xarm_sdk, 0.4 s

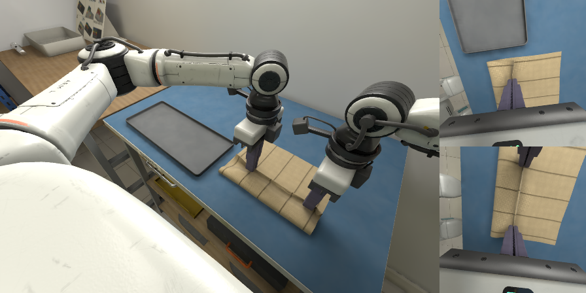R 430 2 828, 0 0 -100, 100 -7 0, 2. L 443 168 829, 0 0 -100, 100 -7 0, 2. Base. Camera 135 48 1231, 56 41 -72, 60 -80 0
right.set_servo_cartesian([429.6, 1.9, 827.9, -179.9, -0.1, 86.2])
right.set_gripper_position(12)
left.set_servo_cartesian([443.0, 167.5, 828.8, 180.0, 0.0, 86.1])
left.set_gripper_position(11)
base.move(0.0, 0.0, 0.0)

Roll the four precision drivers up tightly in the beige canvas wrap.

right.set_servo_cartesian([421.5, 3.4, 817.7, -180.0, -0.1, 86.2])
right.set_gripper_position(0)
left.set_servo_cartesian([434.8, 168.2, 817.9, 179.8, 0.0, 86.2])
left.set_gripper_position(1)
